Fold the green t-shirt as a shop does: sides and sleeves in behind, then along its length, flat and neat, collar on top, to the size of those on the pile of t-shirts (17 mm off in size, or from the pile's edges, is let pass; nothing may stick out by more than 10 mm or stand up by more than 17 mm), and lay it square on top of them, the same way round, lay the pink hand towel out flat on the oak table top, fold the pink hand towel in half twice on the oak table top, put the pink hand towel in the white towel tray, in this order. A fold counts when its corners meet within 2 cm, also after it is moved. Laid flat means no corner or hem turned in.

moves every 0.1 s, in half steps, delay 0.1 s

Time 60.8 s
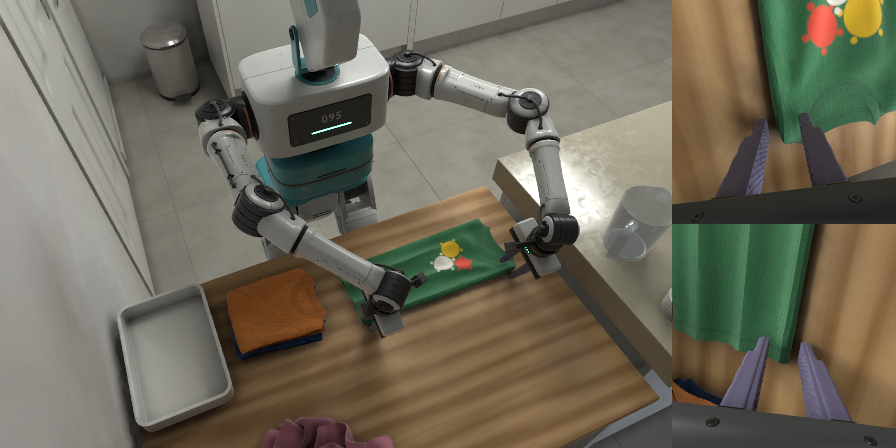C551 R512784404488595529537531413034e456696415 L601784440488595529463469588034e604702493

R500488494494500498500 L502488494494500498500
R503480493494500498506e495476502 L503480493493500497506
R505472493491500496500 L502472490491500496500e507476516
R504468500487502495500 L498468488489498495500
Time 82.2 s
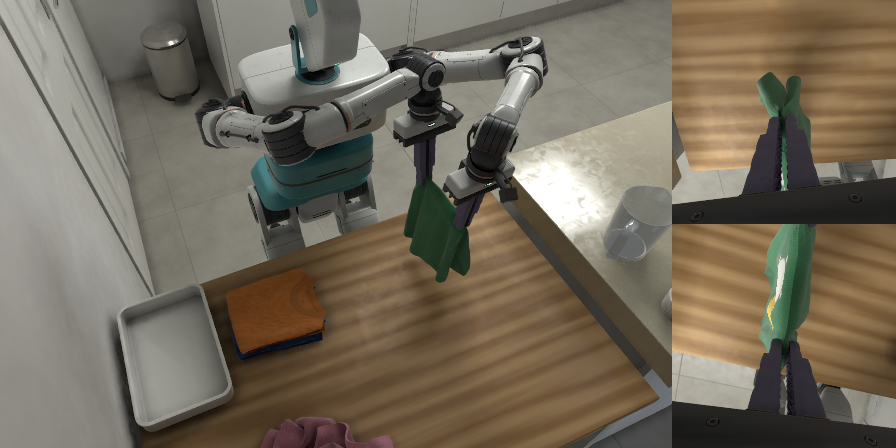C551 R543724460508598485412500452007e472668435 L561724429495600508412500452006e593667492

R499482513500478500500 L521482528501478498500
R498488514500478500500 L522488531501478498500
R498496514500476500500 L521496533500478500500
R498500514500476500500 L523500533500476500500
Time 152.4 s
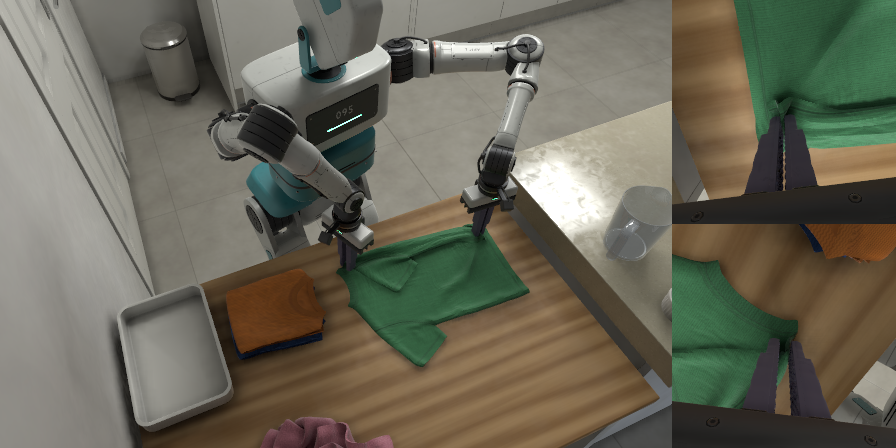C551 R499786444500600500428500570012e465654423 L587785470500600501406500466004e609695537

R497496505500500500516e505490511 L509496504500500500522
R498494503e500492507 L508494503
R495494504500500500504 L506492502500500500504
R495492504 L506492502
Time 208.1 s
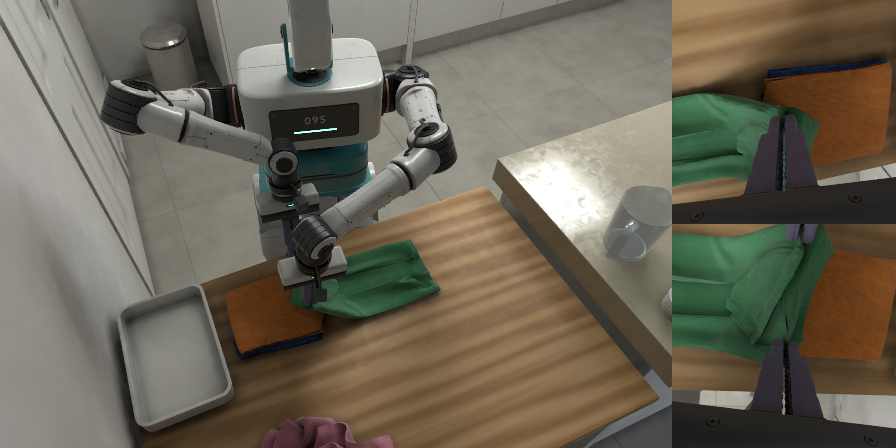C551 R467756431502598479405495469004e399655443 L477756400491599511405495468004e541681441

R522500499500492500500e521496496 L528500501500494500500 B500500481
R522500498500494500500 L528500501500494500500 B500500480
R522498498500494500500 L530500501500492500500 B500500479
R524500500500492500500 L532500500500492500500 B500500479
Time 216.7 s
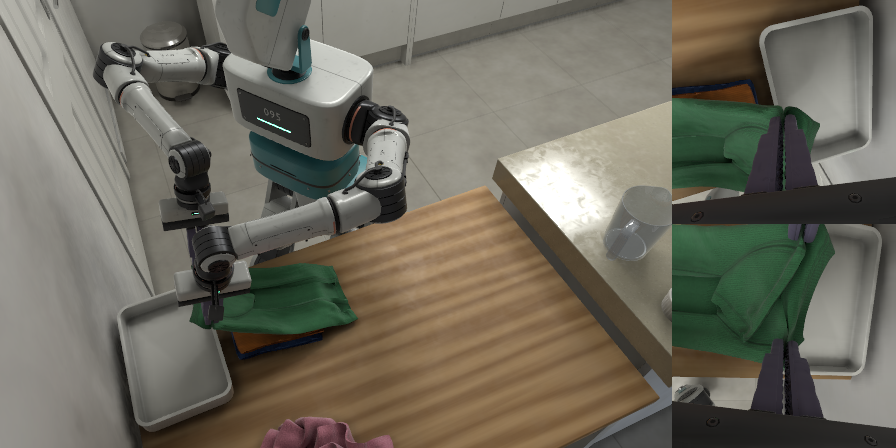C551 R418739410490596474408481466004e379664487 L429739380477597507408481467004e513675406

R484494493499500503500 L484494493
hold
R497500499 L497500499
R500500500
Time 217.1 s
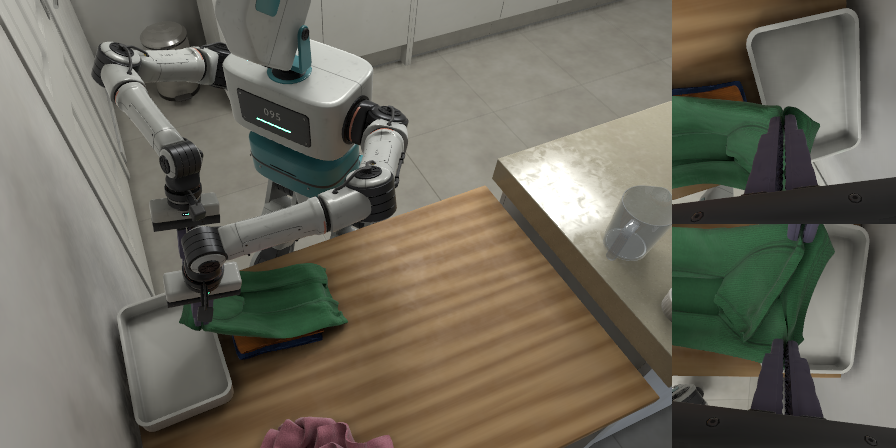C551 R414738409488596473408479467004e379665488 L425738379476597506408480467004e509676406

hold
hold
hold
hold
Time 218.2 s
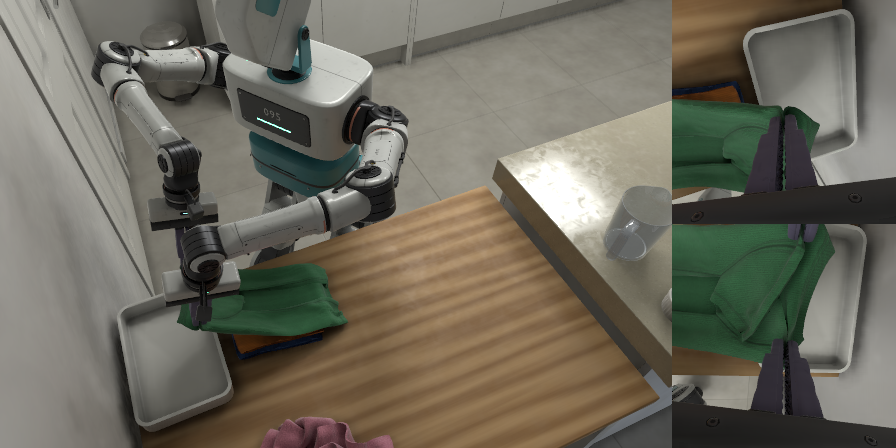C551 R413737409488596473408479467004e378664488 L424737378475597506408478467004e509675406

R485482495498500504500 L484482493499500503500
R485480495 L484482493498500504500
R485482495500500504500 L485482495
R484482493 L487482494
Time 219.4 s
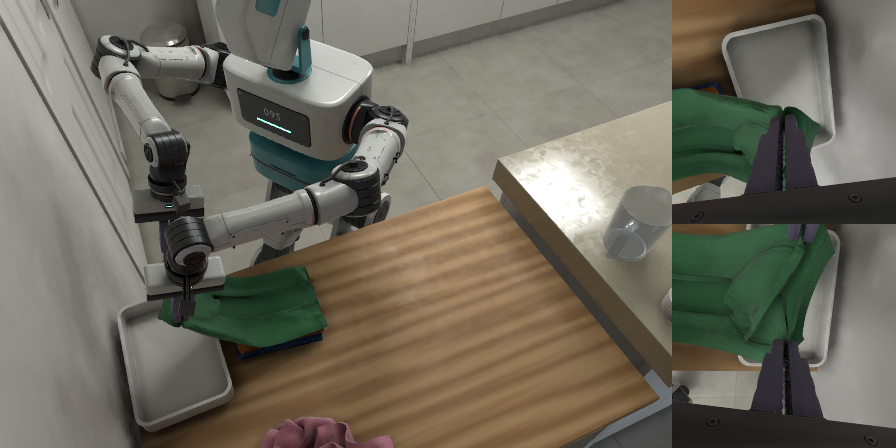C551 R406729406484594472409474467004e378662490 L417729376471596504409474467004e503674408

hold
R500498500
hold
Re497510495
R500500500e486530490
Re480544484
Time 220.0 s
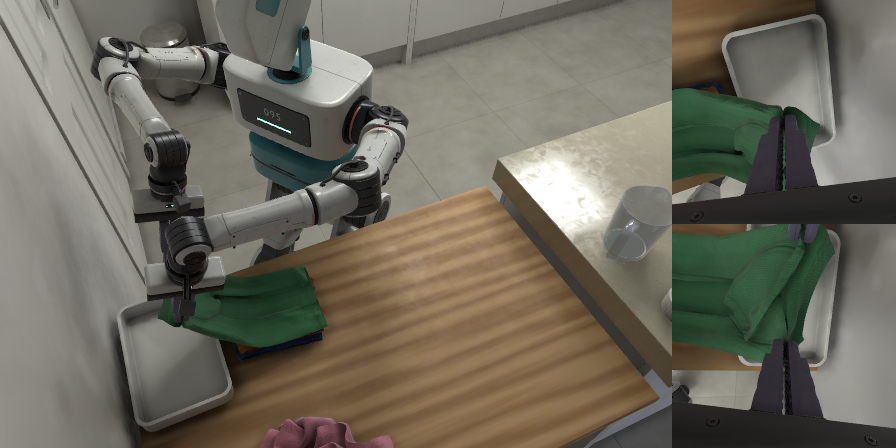C551 R407729406484595472409474467004e378663489 L417729376471596504409474467004e503674408

Re480548484
Re485550484
R504500502e490542485 L504500502
R512502504e498522489 L512500504
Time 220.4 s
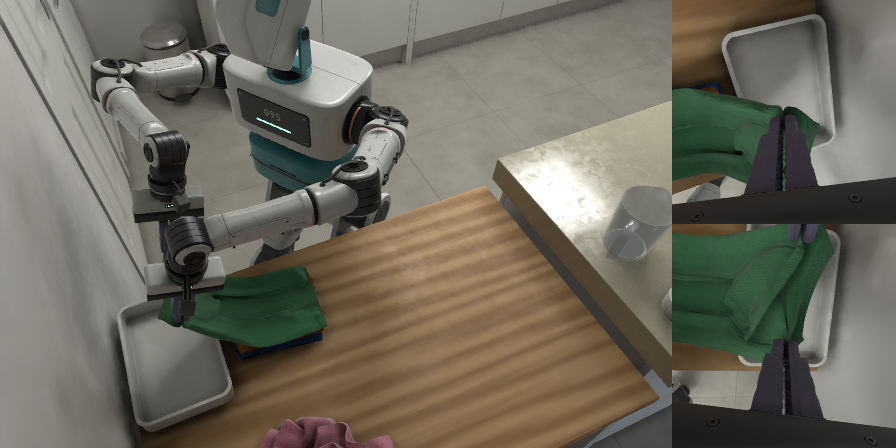C551 R406729406484595472409475467004e374673486 L417729376471596504409474467004e503674408

R524502508 L526502507
R538504516 L539504513
R548504520 L547504518
R553506521 L553504521
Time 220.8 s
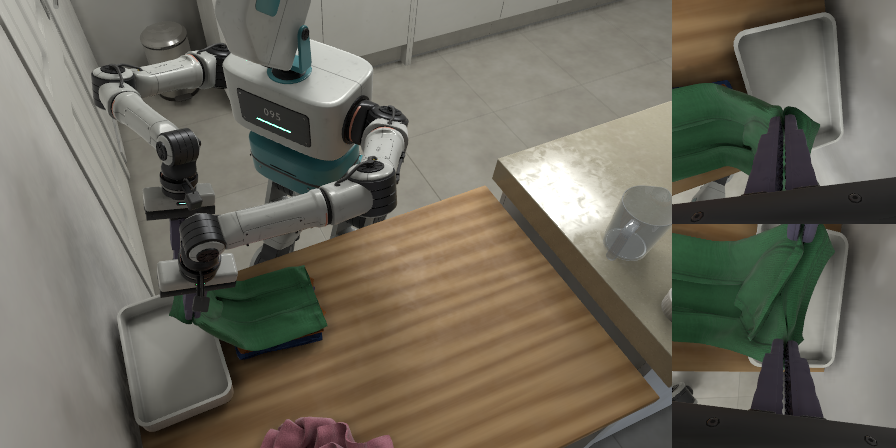C551 R413730409484594472409474467004e374676484 L424730378471596504409474467004e509673407

R556508521 L558508520
R559510522 L558510520
R556514521 L556516521
R553520521 L553520521e557504504
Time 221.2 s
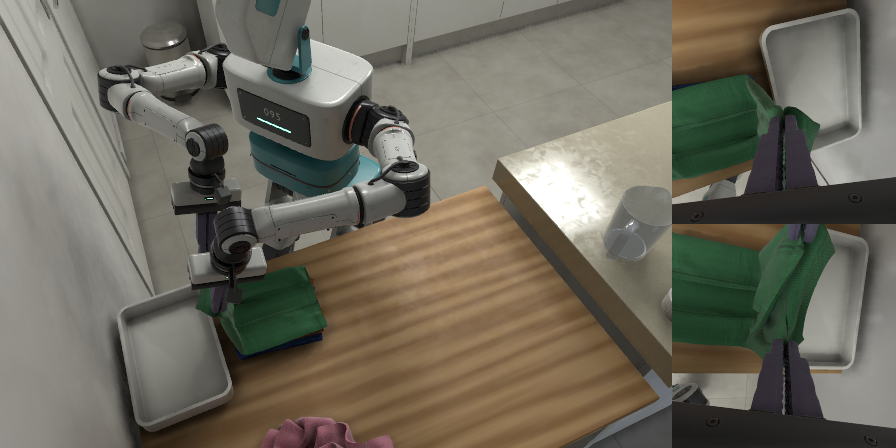C551 R425732413483594471409474467004e379675482 L436732383471596504409474467004e524673406

R551526520 L551524520e554504506
R549530518 L549528518
R549532518 L549532518
R547534518 L547536518
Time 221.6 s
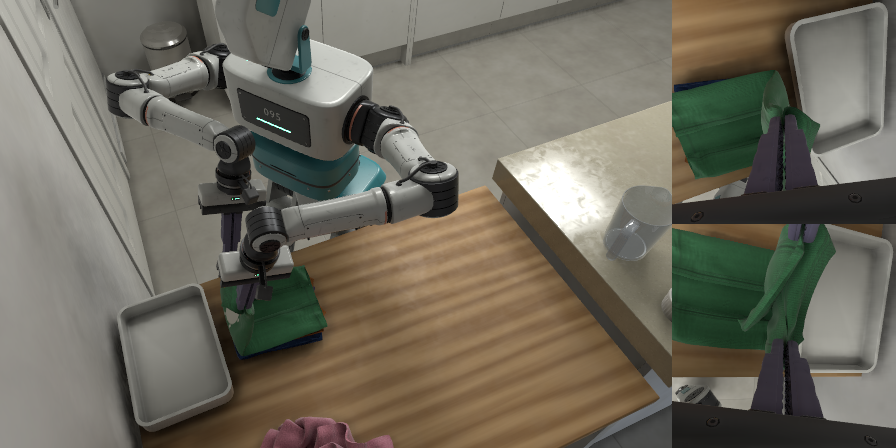C551 R436737417483594472409474467004e384675479 L447737387471596504409474467004e537674407

R545538519 L544538517
R541540517 L543540516
R540542515 L541544517
R540544515 L540544515
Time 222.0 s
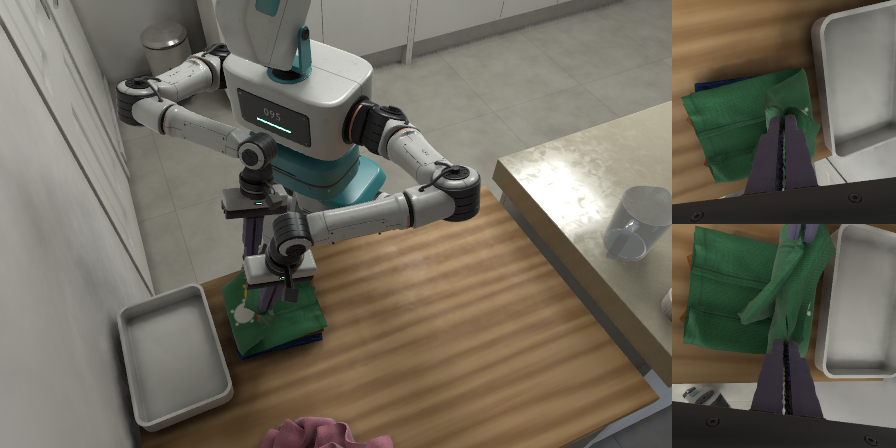C551 R445746421483594472409474467004e389678475 L457746391471596504409474467004e547679409

R538544516 L539544513
R538546516 L537546514
R537548514 L537548514
R535550514 L535548514
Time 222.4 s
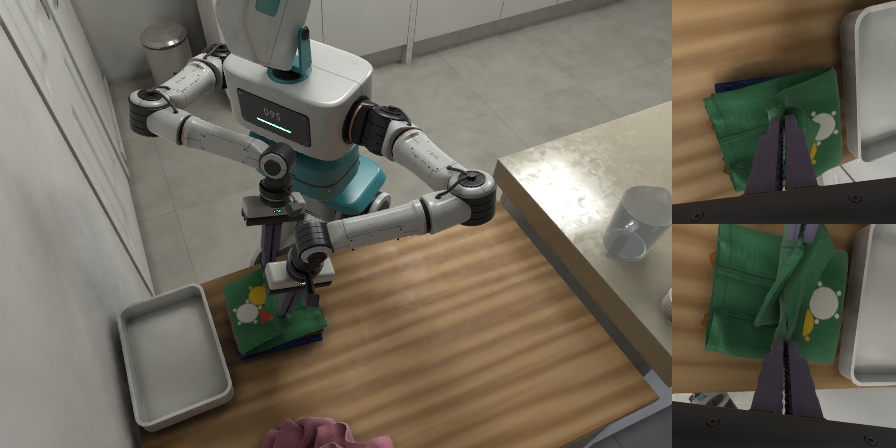C551 R454756424483594472409474467004e395682471 L465756394471596504409474467004e556684411

R532548513 L532548513e526518512
R528546511 L528548511e524514511
R523540509e517532489 L523542507
R516532507 L518534505
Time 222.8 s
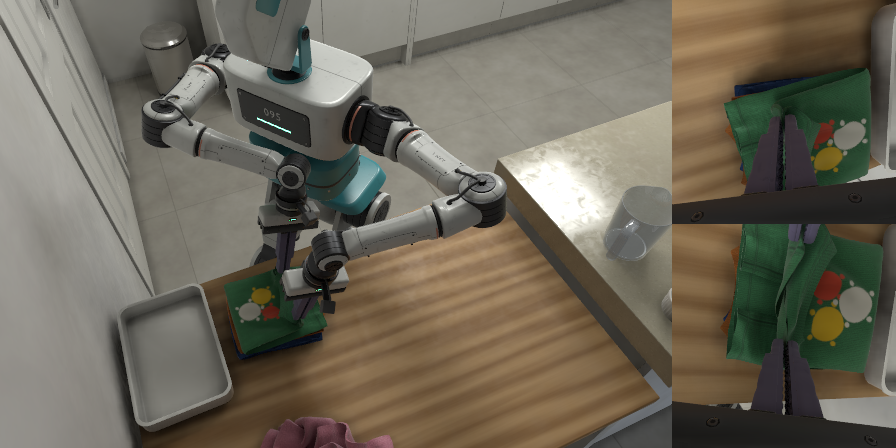C551 R461766427483594472409474467004e401687468 L472766397471596504409474467004e562689414

R509522504 L509520504
R504510502 L506510501
hold
hold
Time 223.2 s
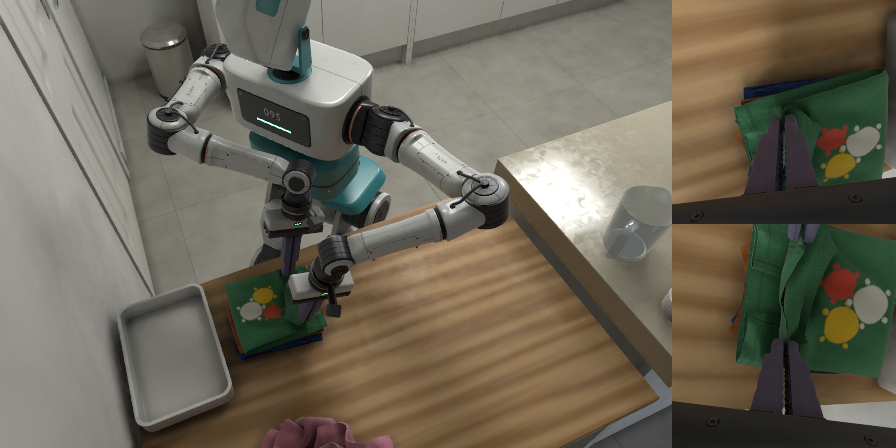C551 R463770428484594472409474467004e403691467 L474770397471596504409474467004e564691415

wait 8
R500500500500500500510 L500500500500500500508
R500500500500500500508
hold
hold
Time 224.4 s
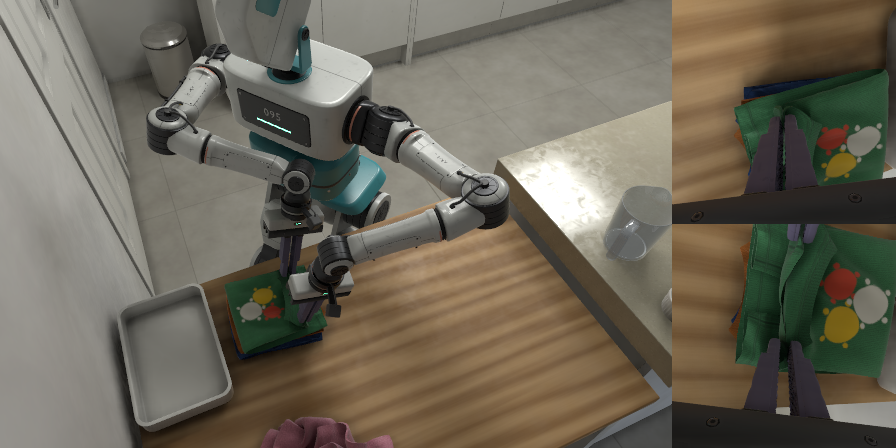C551 R462770428484594472409474467012e403691467 L473770397471596504409474467012e564691415

hold
hold
R500500500500500500510 L500500500500500500510
R500498500502500499500 L500498500501500497500
R501496502502500496520 L501496502502500496510
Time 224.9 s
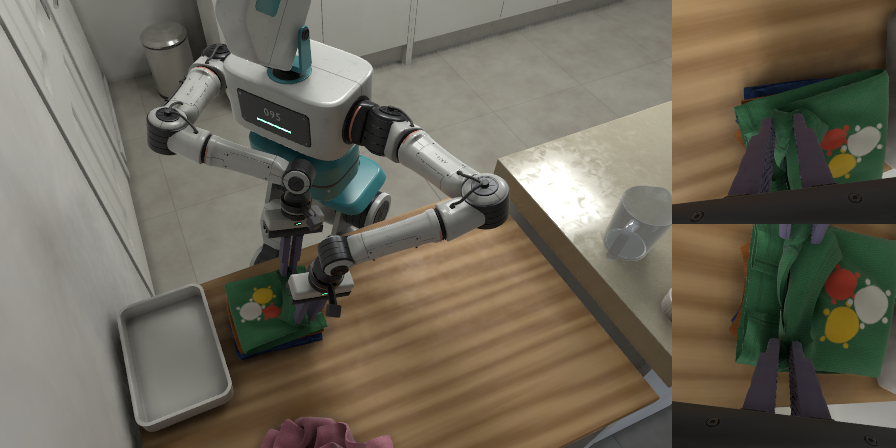C551 R462770428484594472409474467012e403691467 L473770397471596504409474467022e564691415

R501494502503502493500 L501494502503500493500
R503492501502500492527 L502492499502500492508
R502490499504500491500 L502488499504500491500
R500486500504500488500 L500486500504500488500
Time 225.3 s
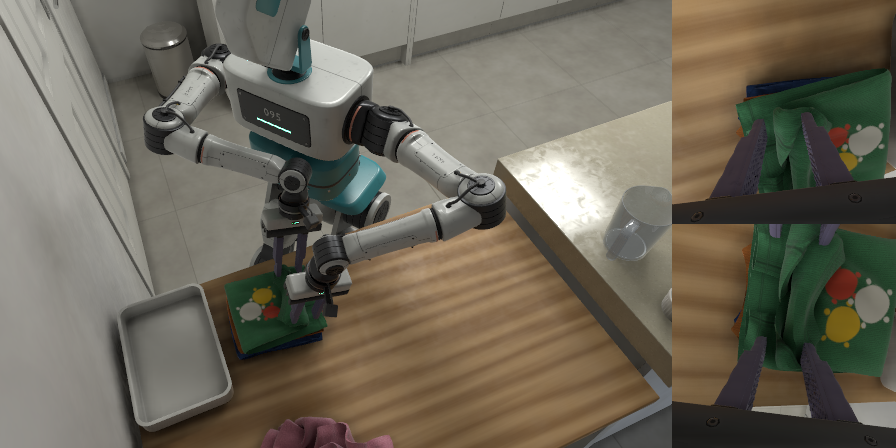C551 R463769428488596473408479467040e400691468 L474769397476597506408479467040e561689413

R496480498505500485500 L496480498505500485500
R492476498505500482495 L491474496505500482495
R485472495509500480500 L484470493507500481500
R477470491509500480488 L479470492508500479488
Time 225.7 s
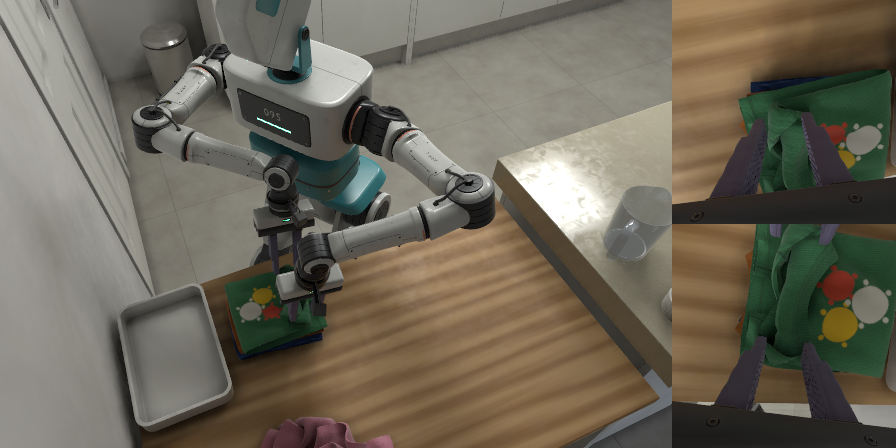C551 R462765428498597477406490466040e393692470 L473765397486599510406490466040e554685410

R467472485505500482500 L469472489507500481500
R460476485505500485494 L461478487505500485494
R463484486504500488500 L463486486502500489500
R468492487504500491500 L468492487502500492500
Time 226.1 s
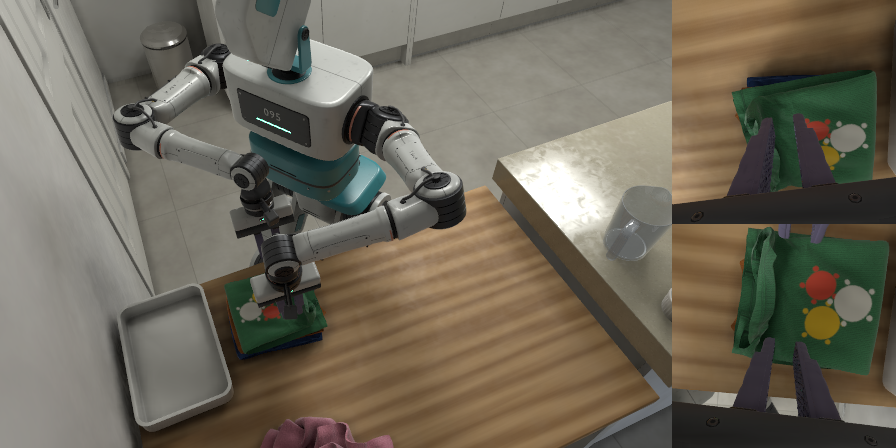C551 R455759425511598482406504466022e382693474 L467759395499599515406505466022e538680406

R481498493 L481498493502500496500
L493500497
hold
hold
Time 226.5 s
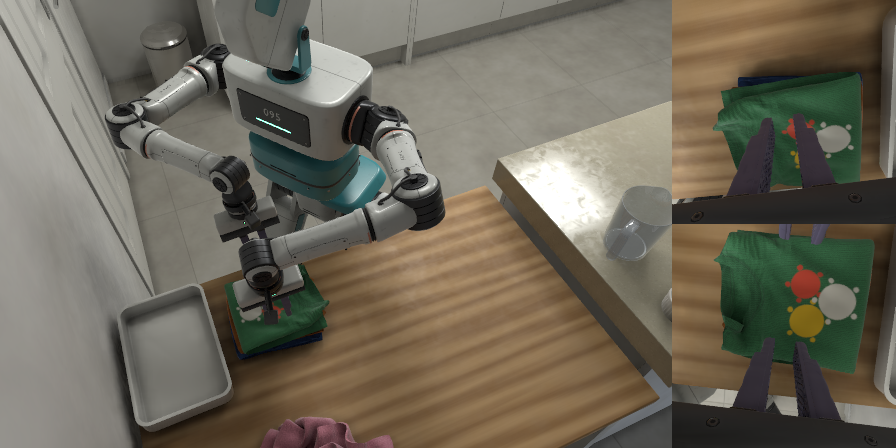C551 R451757423515597483406509466022e378695477 L462758393504599516406509466022e530679405

hold
hold
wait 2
R491496501 L508502505497500499500
R479492504502500499504 L518502510494500502497
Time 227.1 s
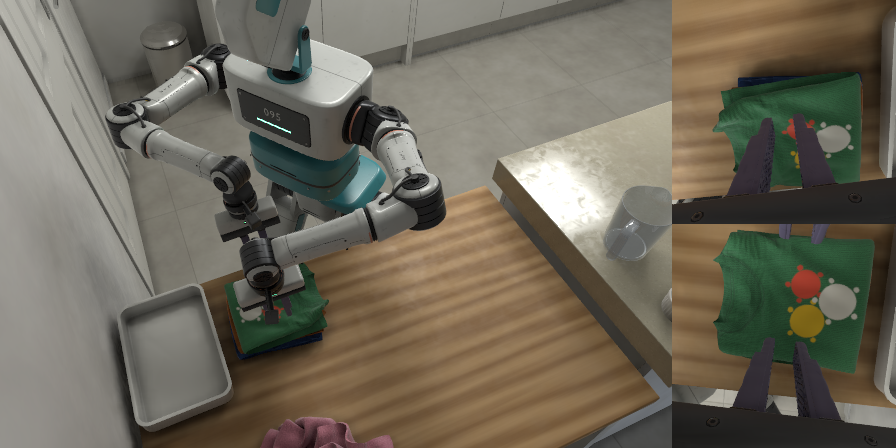C551 R451757423515597483406509466022e378695476 L462758393503599516406509466022e531679405

R467484507503500501500 L530502517489500502500
R458480508503500501507 L540504522488500503500e552490515
R449478509504500500500 L544508524485500502500
R444478509506500501503 L545510526485500502497
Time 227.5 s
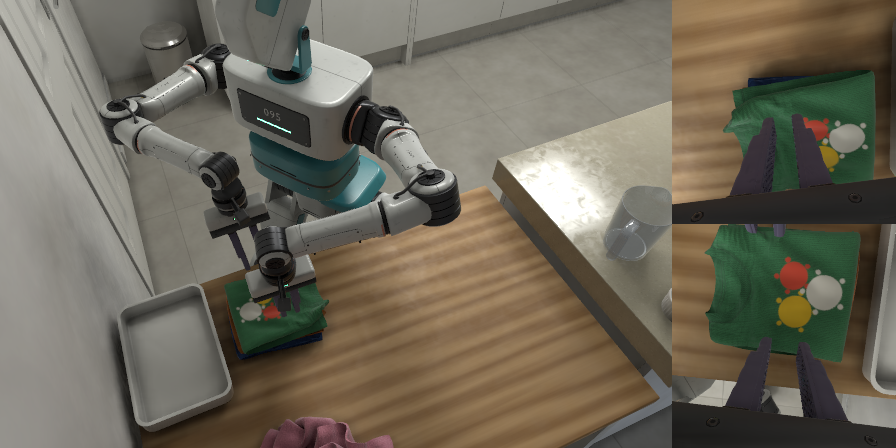C551 R445754425515598485406509466029e374694480 L468758396502600509406505466019e539678407

R443478507504500502500 L541512524489500502500
R443478507504498502504 L535516518494500502500
R441480504506498501500 L526524512
R440482502507500503503 L519528507
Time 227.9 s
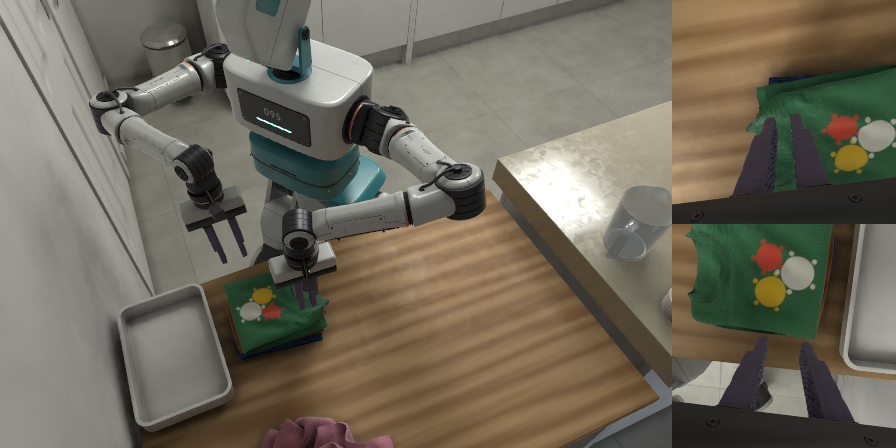C551 R432750426514598488406509466036e367692485 L477761401499600500406499466016e550679410

R443482500507500503500 L514532503
R450482499507500503500 L510530501
R461488498 L506526501
R473492498504500502500 L503520498
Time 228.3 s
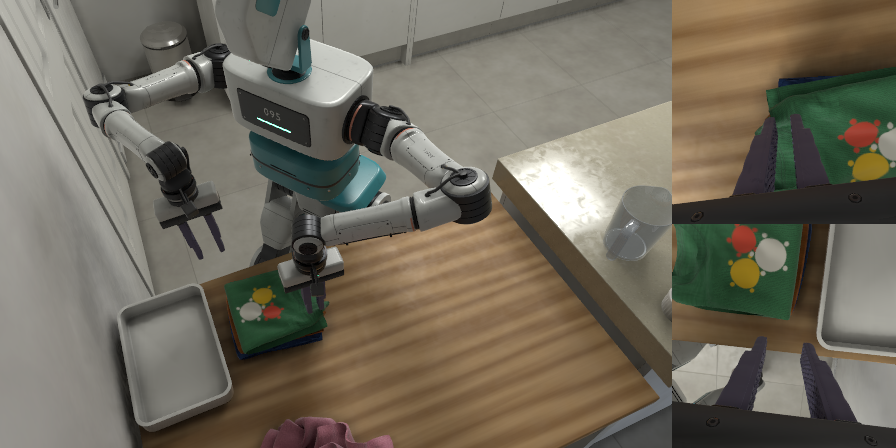C551 R420746427513599492406510466039e364690489 L480768402500600500406500466016e553682410

R486496500 L502516496e501514497
L504514495e505522497
R500500500 L504514495e503516498
L504514495
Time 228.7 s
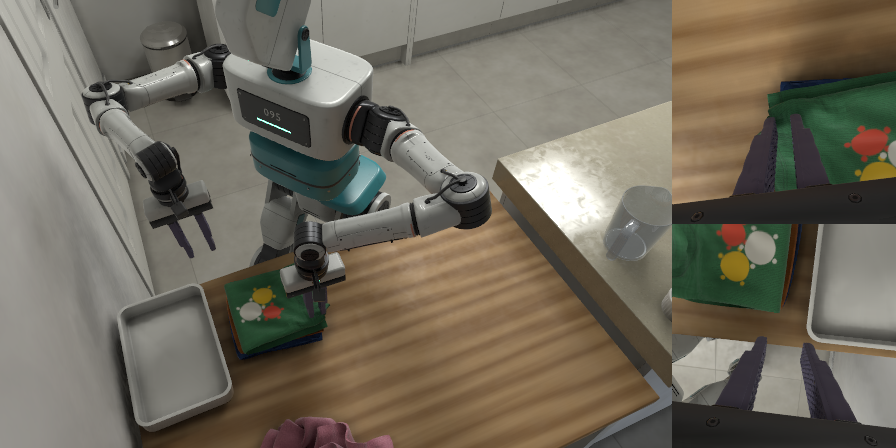C551 R416744426512599494406510466039e363690490 L481772402500600500406500466016e553685410

L504514495
L504514495
hold
hold
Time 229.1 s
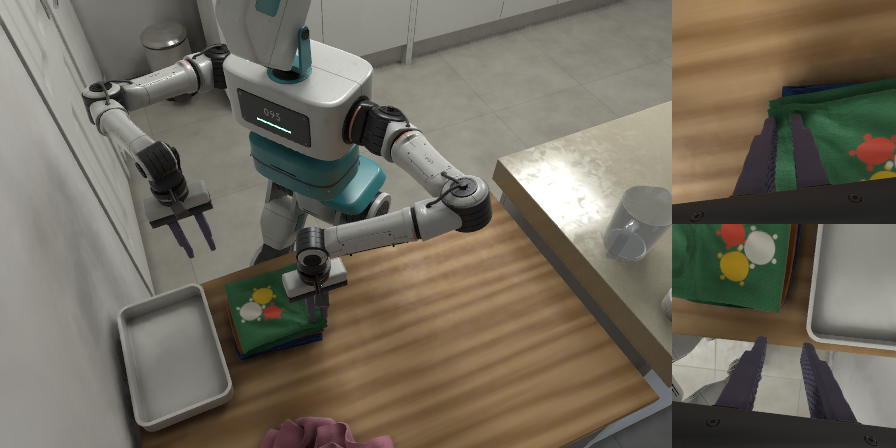C551 R416744426512599494406509466039e363690489 L482775401500600500406500466016e554687409

hold
hold
L500492500
L499480498
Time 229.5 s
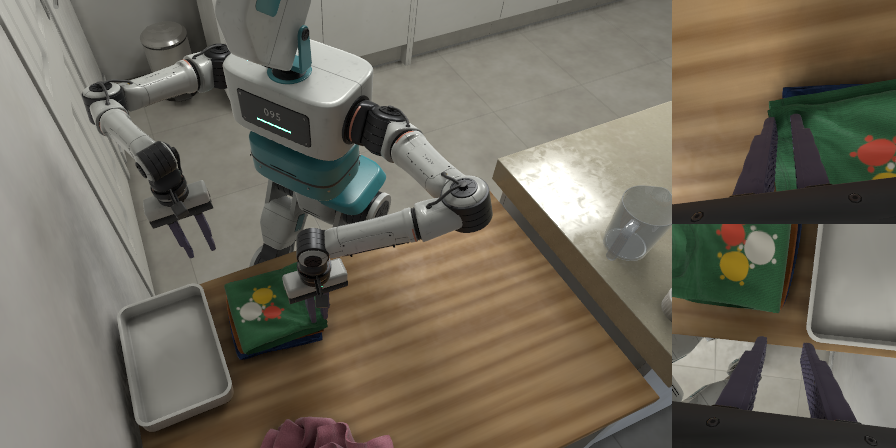C551 R416744426512599494406509466039e363690489 L482775401500600500406500466016e554687409

L500466496
L502456492500502500504
L505452485500504500500
L507452477500506500508
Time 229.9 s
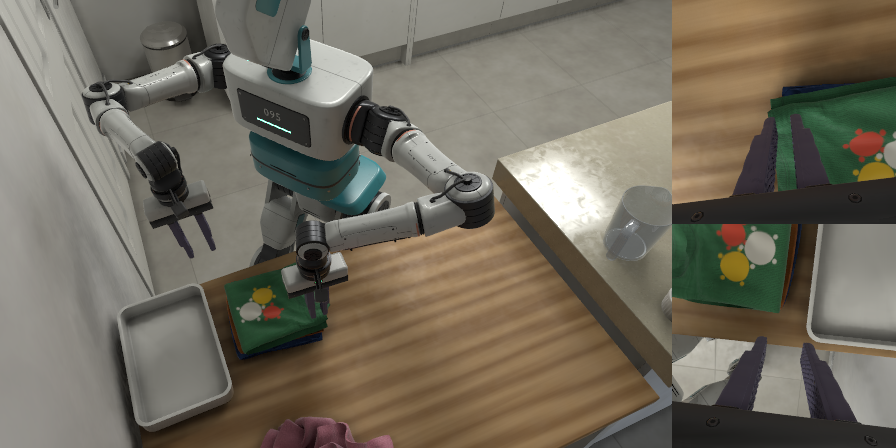C551 R416744426512599494406509466039e363690489 L482767399500600500406500467016e555685410

L507454470500510500500
L508454464500510500509
L507458462500510500500
L506462468500508500500
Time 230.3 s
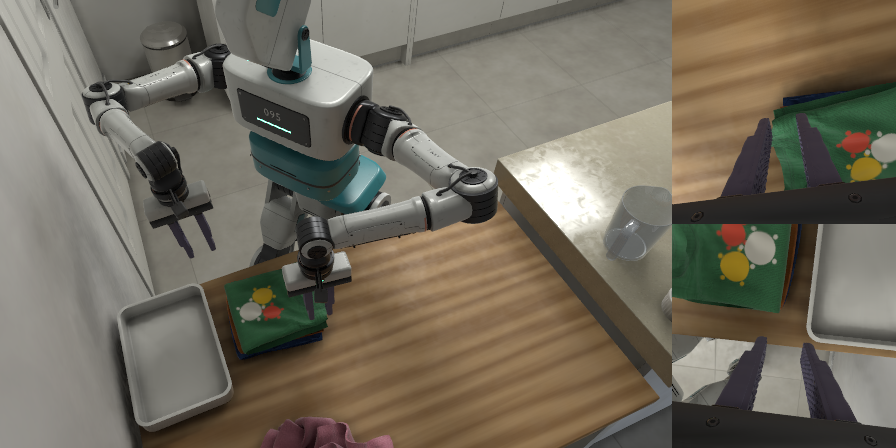C551 R416744426512599494406509466039e363690489 L484756392499600500404499473028e556683412

L506472475499506498500e494484502
L503480482499506498500
L501490490
hold
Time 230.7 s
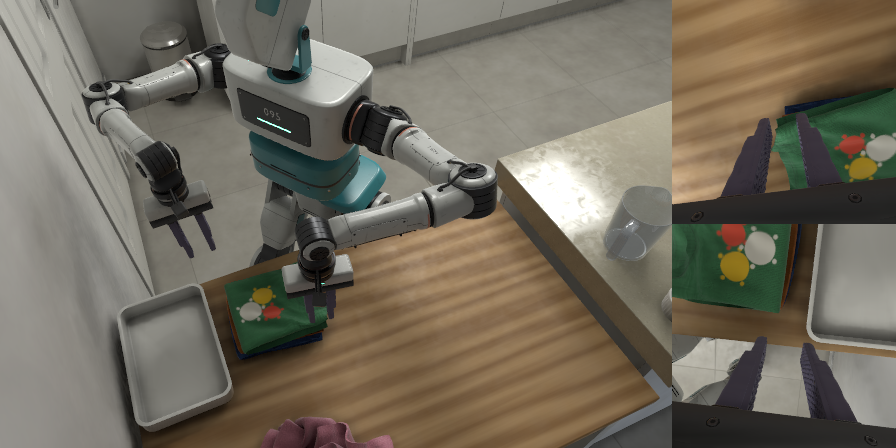C551 R416744426512599494406509466039e363690489 L484751387500600500402500478028e556681412

L500500500
hold
L502500499
L507498489497502499500
L514496477494504499503
L523494464490508499500
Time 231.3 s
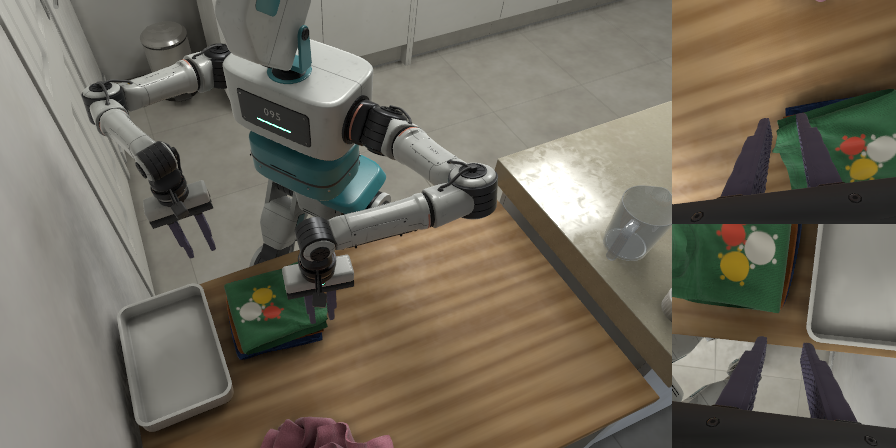C551 R416744426512599494406509466039e363690489 L485751386500600499402500478028e556681412

L529492453486510500500
L534490445483512499500
L535490440483512499500
L537490439483512499500
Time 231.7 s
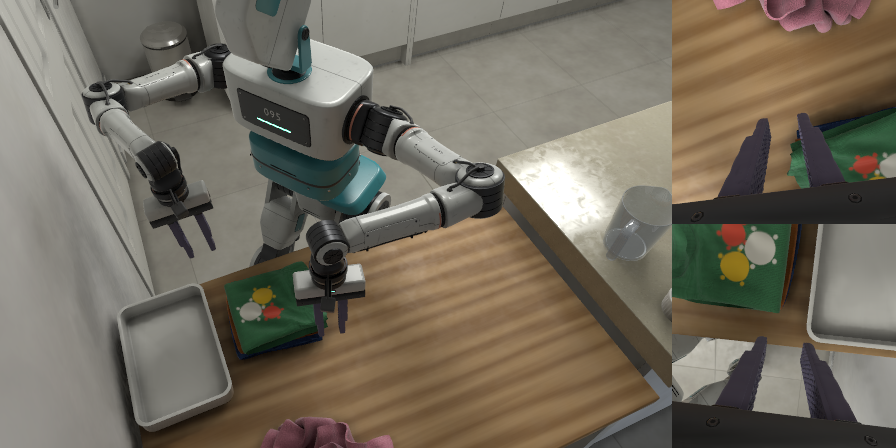C551 R416744426512599494406509466039e363690489 L491749377500599489401499486031e560682414

L537490439481514500500
L537490439480514498500
L537490439482512497503
L535490440483512499500
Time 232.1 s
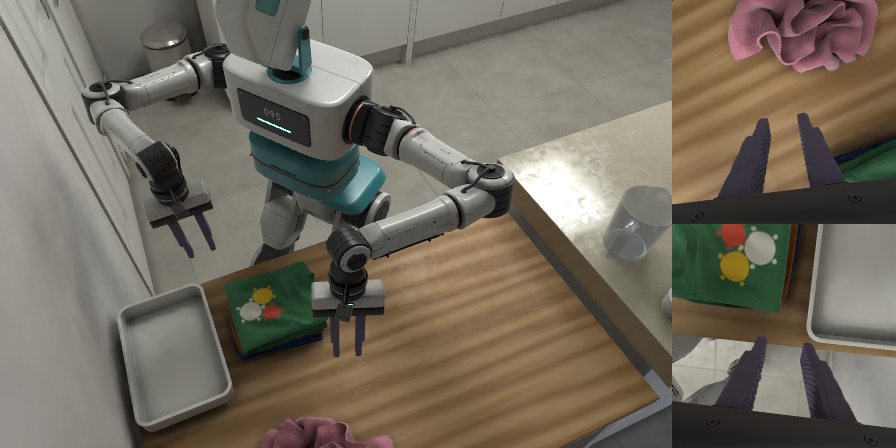C551 R416744426512599494406509466039e363690489 L499747363499597476400498496031e565686417

L536490442483514499500e521508515
L536490444483512499500
L531490448483510499500
L524492459487508499500
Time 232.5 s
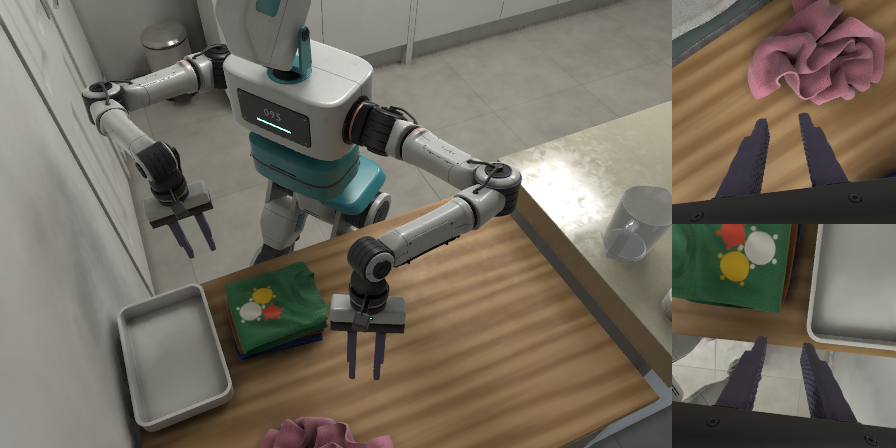C551 R416744426512599494406509466039e363690489 L507744351497593465400499506034e569688419

L518494472490506499500
L510496486
L502500496
hold
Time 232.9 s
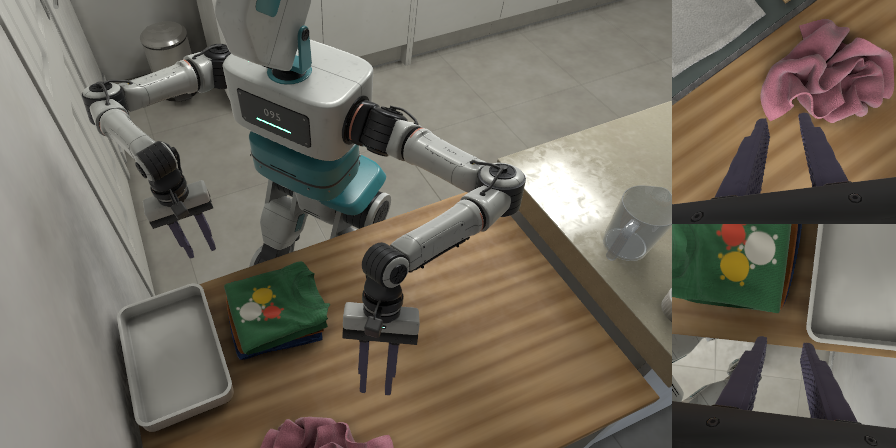C551 R416744426512599494406509466039e363690489 L511743344495591458401500510034e571690421

hold
L502510496503504498500
L505522492508506497503
L507538489512510497500
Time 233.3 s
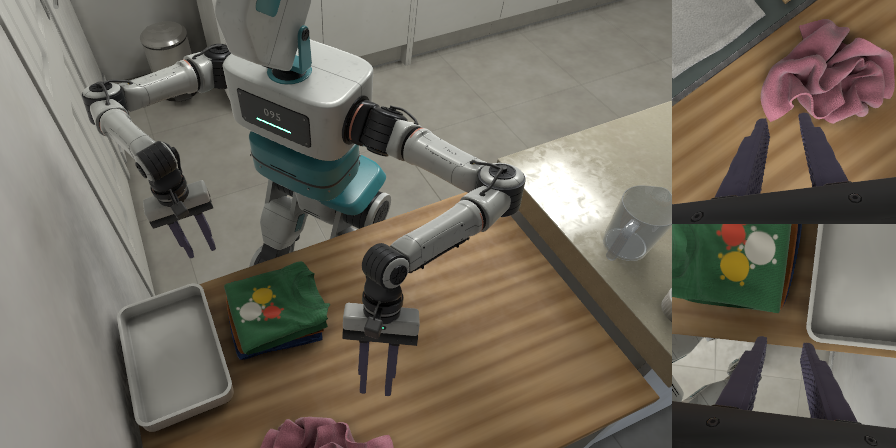C551 R416744426512599494406509466039e363690489 L511744344496591459401500511034e571690420

L510548486517512497504
L514556484520514494500
L514558481521516496500
L514560481521516496500
